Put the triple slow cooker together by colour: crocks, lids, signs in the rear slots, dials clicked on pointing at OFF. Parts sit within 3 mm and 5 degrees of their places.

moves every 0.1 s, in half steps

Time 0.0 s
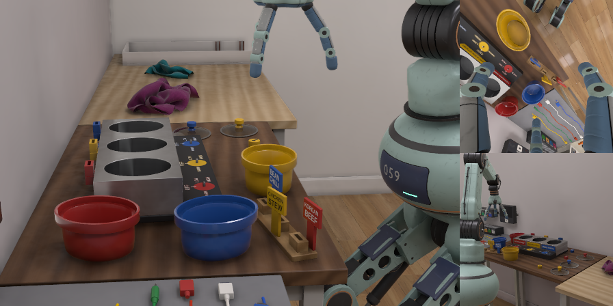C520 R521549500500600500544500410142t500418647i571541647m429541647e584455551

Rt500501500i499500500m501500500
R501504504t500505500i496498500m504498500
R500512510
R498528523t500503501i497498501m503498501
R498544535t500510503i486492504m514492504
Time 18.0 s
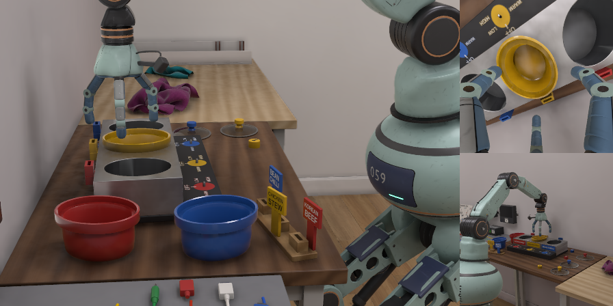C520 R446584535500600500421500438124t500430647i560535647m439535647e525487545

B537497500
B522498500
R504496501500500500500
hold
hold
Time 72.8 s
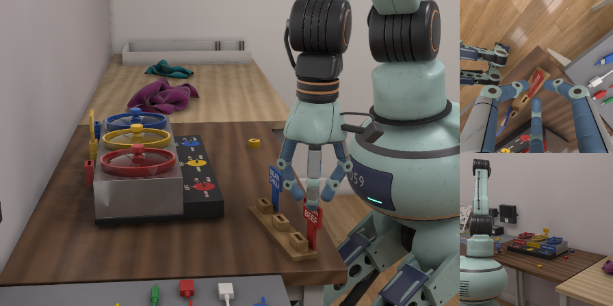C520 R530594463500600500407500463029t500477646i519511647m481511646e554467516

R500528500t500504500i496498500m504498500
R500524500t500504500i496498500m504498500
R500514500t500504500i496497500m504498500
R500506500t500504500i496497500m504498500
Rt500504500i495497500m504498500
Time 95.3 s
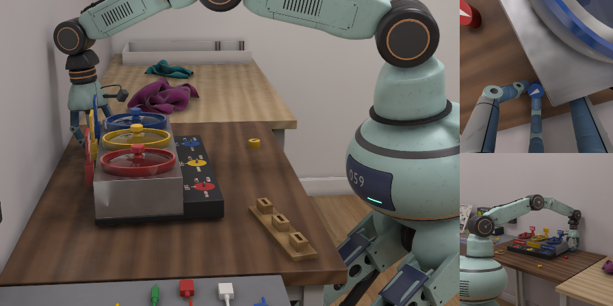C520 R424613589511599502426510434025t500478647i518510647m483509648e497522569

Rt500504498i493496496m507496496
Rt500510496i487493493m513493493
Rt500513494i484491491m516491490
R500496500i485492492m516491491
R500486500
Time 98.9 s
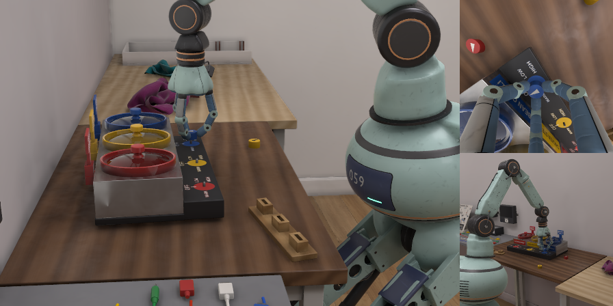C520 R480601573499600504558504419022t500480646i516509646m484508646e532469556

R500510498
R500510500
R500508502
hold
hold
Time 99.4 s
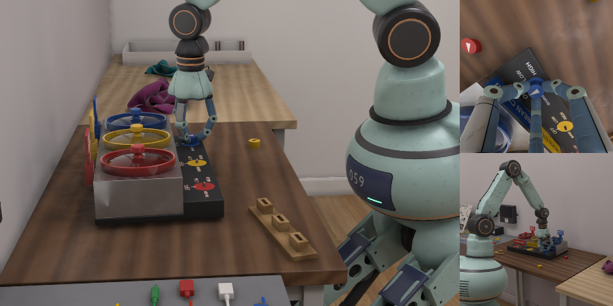C520 R479603573499600504558504419022t500480646i516509646m484508646e530471556

hold
R500500500
Rt500506498i493495497m508495497
R500498500t500499500i499500500m501500500
Rt500498500i502501500m498501500
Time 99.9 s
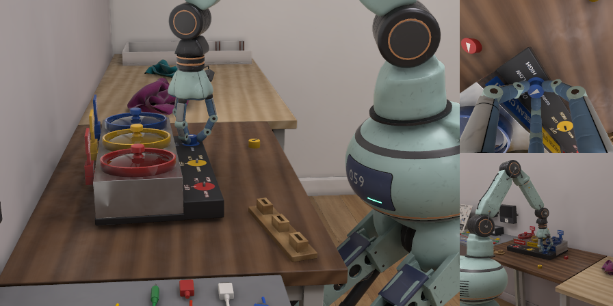C520 R479603573499600504558504419023t500479646i517509646m484509647e530470556

Rt500496500i503502500m497502500
Rm498501499
hold
R500496500498500500500t500501500i502501500m497502500
R500490500496500499500t500500501i502501500m497502500
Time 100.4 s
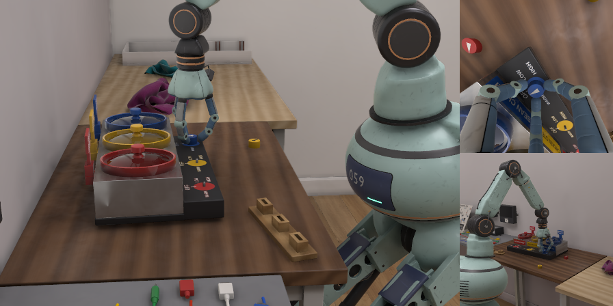C520 R479602573498600504558504419030t500475646i520511646m481510646e530470556

R500484502494500499500i502501500
R500480502494500499500t500499500
R500484502496500499500m499501500
hold
hold
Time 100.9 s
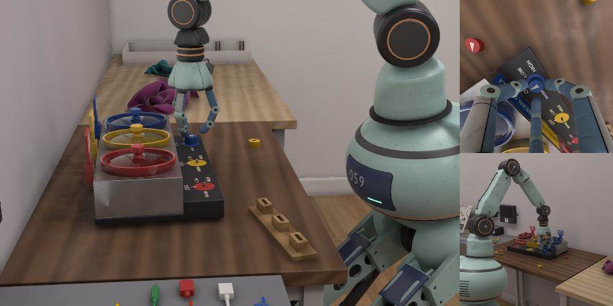C520 R480599573499600500558500419034t500475646i522512646m478512646e532469557

hold
R500500500500500498500t500504500i496498500m504498500
hold
R498500500500500498500t500504500
Rt500504500i496498500m504498500
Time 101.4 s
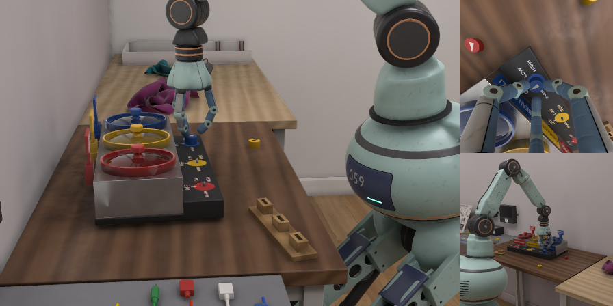C520 R479599573501600500558499419026t500479646i518510646m482510646e532469557

Rt500504500i496498500m504498500
Rt500504500i496498500
Rt500504500i496498500m504498500
Rt500504500i496498500m504498500
Rt500504500i496498500m504498500
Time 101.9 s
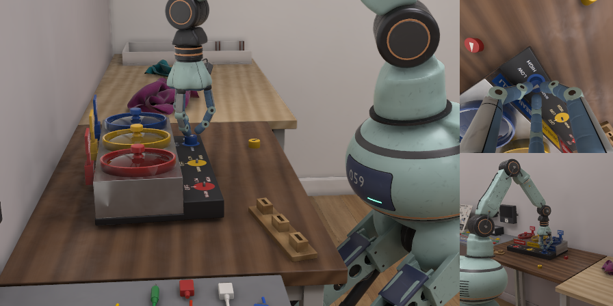C520 R479599573501600500558499419014t500485646i513508647m487508646e532469557

Rt500504500i496497500m504498500
Rt500504500i496497500m504498500
Rt500504500i496497500m504497500
R500504500t500504500i496497500m504497500
R500508500t500504500i495498500m504497500
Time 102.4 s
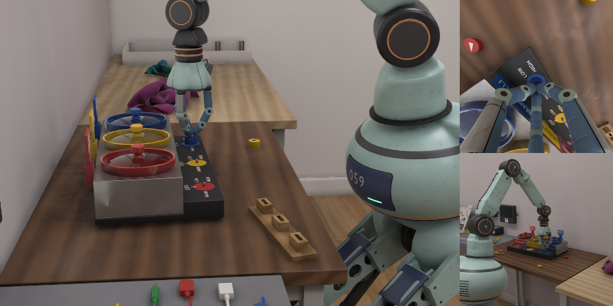C520 R479599573501600500558499419002t500491646i507504647m492504647e532469557

R500512500t500504500i496498500m504497500
R500514500t500505500m504498499
R502520500t500505497i493496496m507496496
R502526500t500513492i482490488m518490488
R502528500t500521487i473485479m526485479
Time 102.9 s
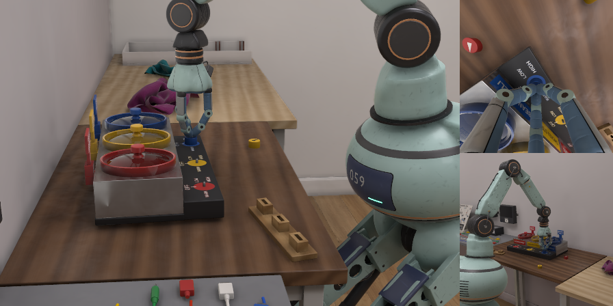C520 R480600573500600500558500419000t500493646i505503646m494503646e531470557

R500530500t500522486i473484478m527485478
R500530500t500521487m526485479
R502528500
R502516500
R502502500
R500490500i474485479
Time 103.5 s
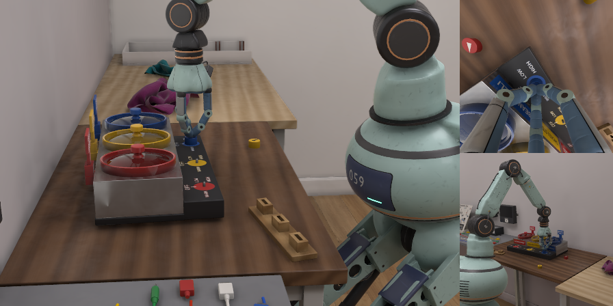C520 R480600573501600500558499419000t500494646i505503646m494503646e531470557

R500480500
R500482500
Rm526485479
hold
hold
R505498503500508500500t500520488m526486480
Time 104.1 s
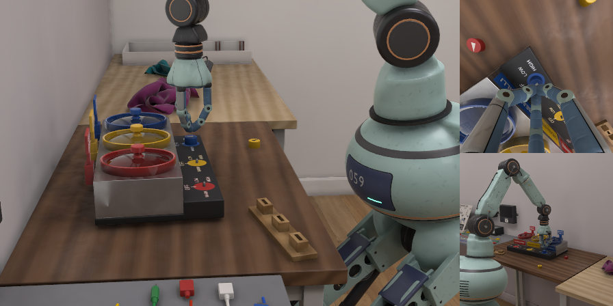C520 R480597573501600500558499419000t500494646i505503646m494503646e533469557

R511496506500520500500t500509493i485491488m515491488
R520492513500540500500t500490499i506504498m494503498
R528490520502558500500t500476500i521512500m479512500
R535492527502570500500i522514501m478513501
R539496528500578500500t500483501
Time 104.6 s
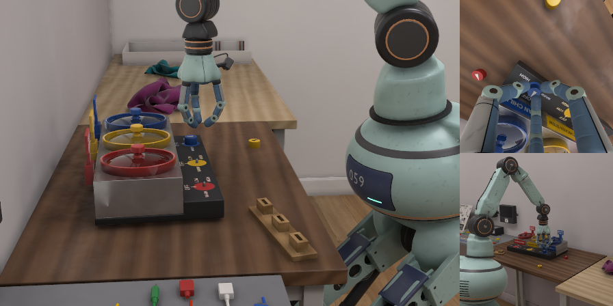C520 R486595578500600500521500402030t500475646i519511646m481510646e537466558

R541502528500580500500t500493501i509505501
R541508528502580500500
R541512528502582498500m499501500
R541516530500582500500
R541520530500582500500t500501500i499500500m501500500
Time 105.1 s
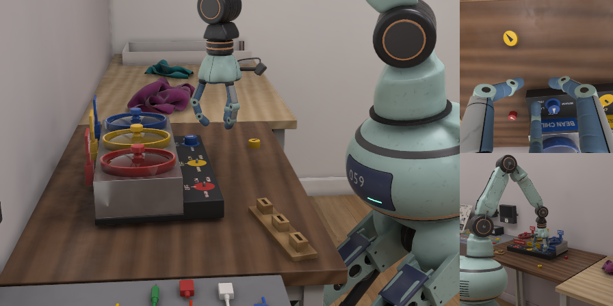C520 R497598585500600500447500415048t500468647i527516646m472515646e540464560

R541520528502582500500
R541520528502580498500
R541518530500580500500
R541520530500582500500
R541520528500580500500
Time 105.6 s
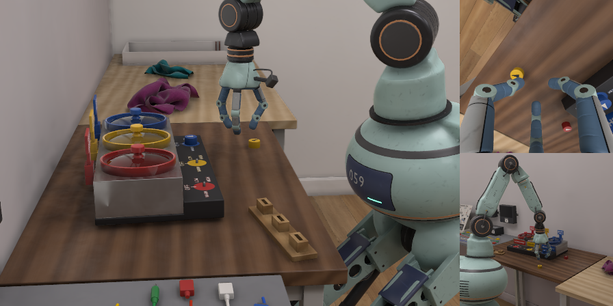C520 R508603593500600500403500475046t500469647i527516646m473515646e540464565

R538518524500574500500
R534516523502566500500
R523512516502548500500
R514506510500528500500
R507502505500512500500
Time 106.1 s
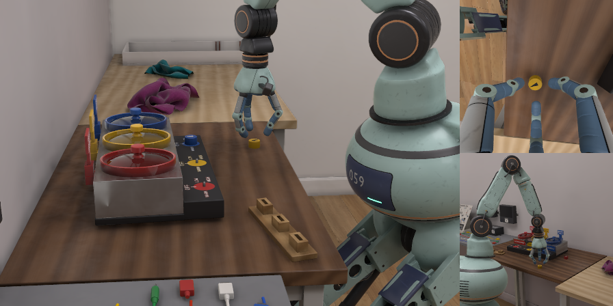C520 R515607598500600500404500526046t500469647i527516646m473515646e539465569

hold
hold
hold
R500506500500498498500t500505500i496497500m504498500
R500512500500496498500
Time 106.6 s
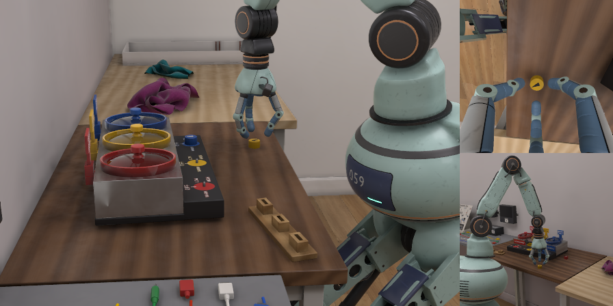C520 R516608598500600500404500527042t500471647i525515646m474515646e539466569

R498522498500494500500t500505500
R498528498500494500500t500505500i496498500m504498500
R500524500t500505500i496498500
R500516500t500505500i496498500m504498500
Rt500505500i496498500m504498500
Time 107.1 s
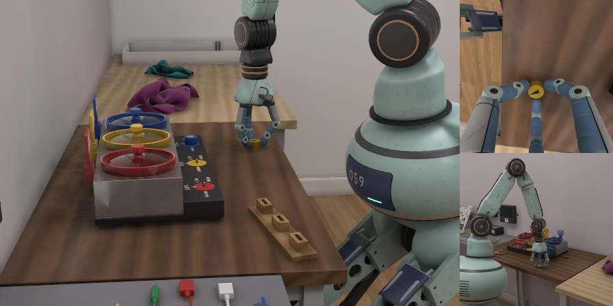C520 R516613598501600500403501524029t500479647i520511646m479512646e534469572

Rt500505500i496498500
Rt500505500i496498500m504498500
Rt500501500i498499500m499500500
Rt500505497i494496497m506496497
Rt500509495i488493493m512493494
Rt500513493i484490490m517490491
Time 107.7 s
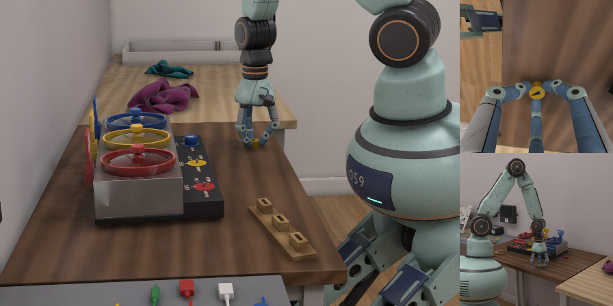C520 R516613598501600500403501524023t500482646i516510646m481511646e534469572

R500498500i485491492
R500490500t500512495
R497478496500496500500
R494456487500484500500
R486440476500468500500
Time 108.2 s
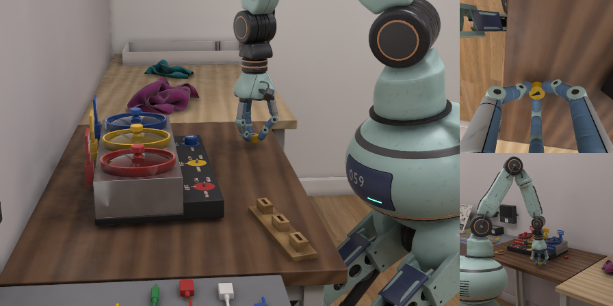C520 R515608597500600500402500519022t500483646i516510646m482510646e538466569

R477442461500450500500
R472454450500434500500
R468474442498424500500
R466490439498420500500
R465498437498418500500
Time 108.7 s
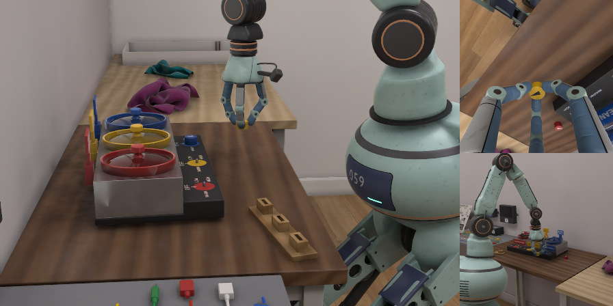C520 R507598583500600500409500459022t500483646i516510646m482510646e545461559

R465498437500418500500
R465500437500418500500
R465500437498420500500
R466500439498420500500
R467500436498420500500
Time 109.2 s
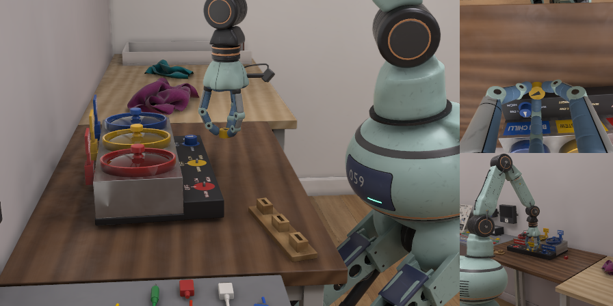C520 R498598566500600501463501407022t500483646i516510646m482510646e543462553

R468500438498420500500
R466500439498420500500
R465500437498420500500
R465502437498420500500
R469502444498426500500
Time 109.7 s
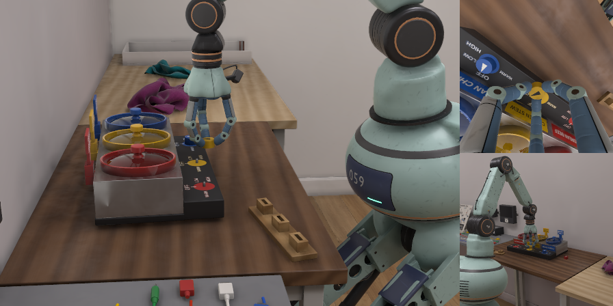C520 R489598549501600500537500407022t500483646i516510646m482510646e539465547

R474502452498436500500
R482508464500454500500
R489512480500474500500
R494510491498488500500
R500502498498496502500
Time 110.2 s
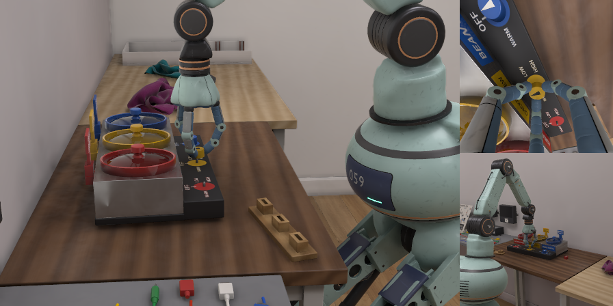C520 R484600541501600500568499427022t500483646i516510646m482510646e535468544

R500500500
hold
Ri485493493
R501500504499500504500
R501500506497498507500
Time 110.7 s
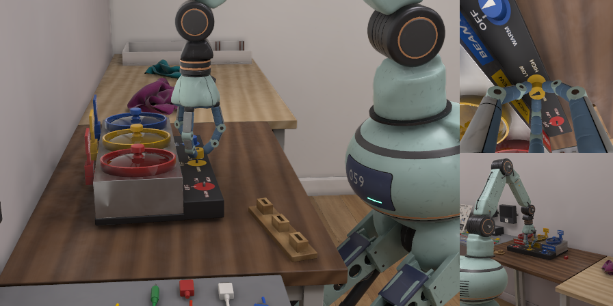C520 R484600541499600500569500427022t500483646i516510646m482510646e536467544

R501500506497498505500
R500502502
hold
R500502500
R500506500
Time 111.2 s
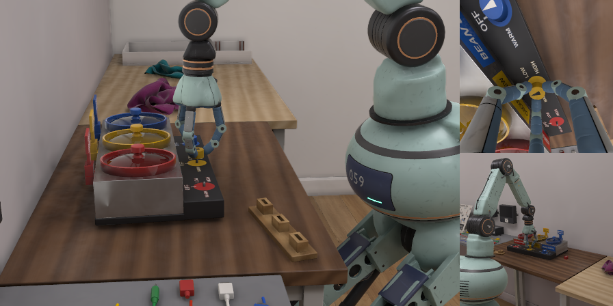C520 R484600542497600498569501428022t500483646i516510646m482510646e536467545

R500510500
R500512500
R500510500
hold
hold
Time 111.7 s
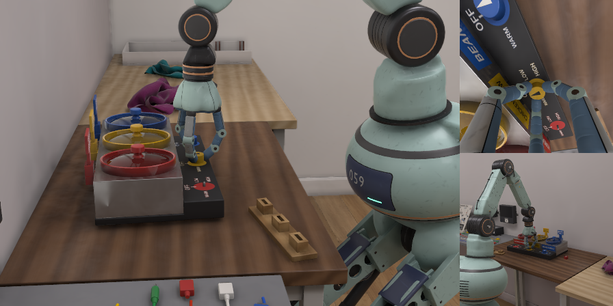C520 R484603542497600498569501428022t500483646i516510646m482510646e535468545

hold
Rt500506497i493496496m509495496
Rt500499500i499500500m501500500
R500498500t500498500i502501500m498501500
Rt500497500i503502500m497502500
hold
Rt500498500
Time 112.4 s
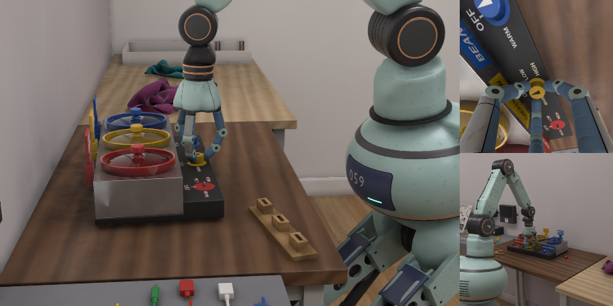C520 R484602542497600498569501428028t500480646i519512646m479512646e535468545

R500494500502500500500t500497500m500499500
R500486498t500497500i501500500m501499500
R499482496504500497500
R499482496
R500490498502500498500t500499500
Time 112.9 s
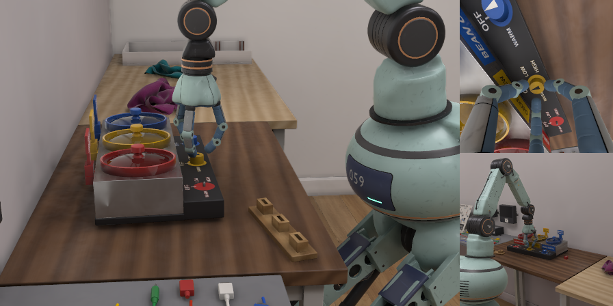C520 R484599541498600500569501428031t500477646i520512646m480512646e537467544

R500496500
hold
hold
R500502500500500498500t500504500i497498500m503498500
R500504500499500496500
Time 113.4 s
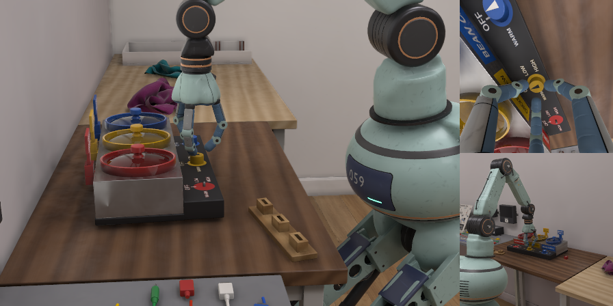C520 R484599541500600500569500428029t500478646i519511646m481511646e537467544

Rt500504500m503498500
Rt500504500i497498500m504498500
Rt500504500i497498500
Rt500504500i497498500m504498500
Rt500504500i497498500m504498500
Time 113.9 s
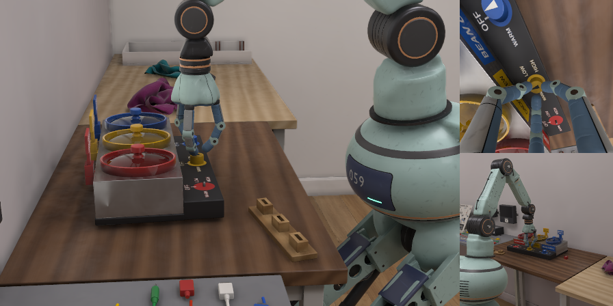C520 R484599541501600500569500428017t500484646i515509646m486508646e536467544

Rt500504500i497498500
Rt500504500i497498500m504498500
Rt500504500i496498500m504498500
Rt500504500i496498500m504498500
Rt500504500i496498500m504498500
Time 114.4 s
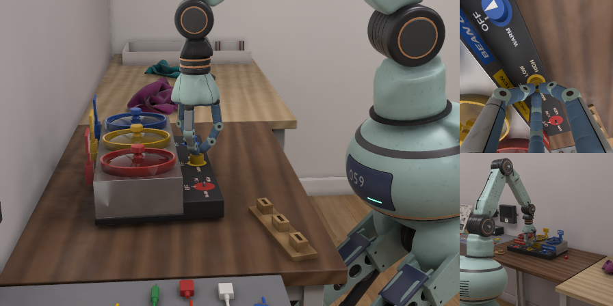C520 R484599541501600500569500428006t500490646i510506646m491505646e536467544

R500502500t500504500i496498500m504498500
R500506500t500504500i496498500m504498500
R500512500t500504500i496497500m504497500
R500516500t500504500i496497500
R502520500t500506497i493496496m507495496
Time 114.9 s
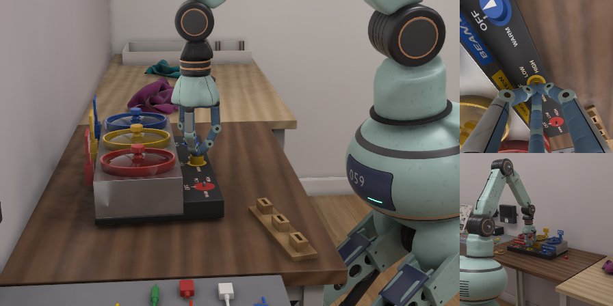C520 R484600541500600500569500428000t500493648i507505647m494504647e535468544

R502526500t500514492i483490488m517489488
R502530500t500522486i474485479m526484479
R502532500t500522486i474484479m527484478
Rm526484479
R504530497
R504518497
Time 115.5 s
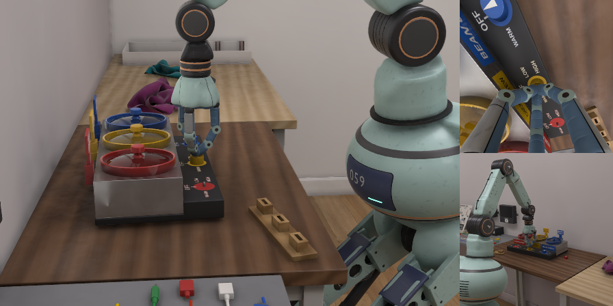C520 R484600542499600500569501428000t500495646i506504646m495504646e535468544

R504504497
R504492499
R502482500
R500482500
hold
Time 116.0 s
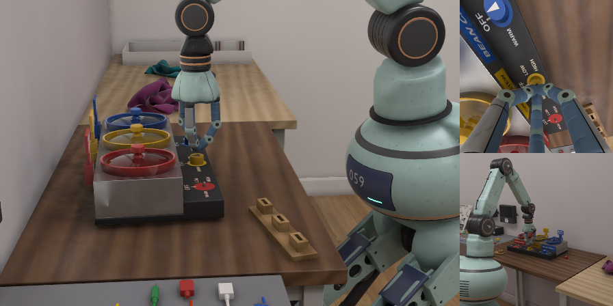C520 R484597541500600500569500428000t500495646i506503646m495504646e537467544

hold
hold
R500490502t500518489i478487483m523486482
R497478507500504500500t500504495i492495492m508495492
R490458524498516500500t500488500i509505499m491505499
R479446546496532499500t500482501i515509501m484509501
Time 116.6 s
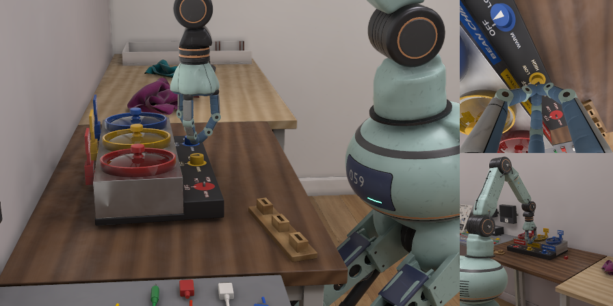C520 R483593543500600500565499424000t500492645i507504645m494504645e540465546

R466450575496552499500t500483501m485509502
R457466598495566497500t500490501i510506502
R451484611493574495500
R448496618493578495500m499500500
R448504618495580495500
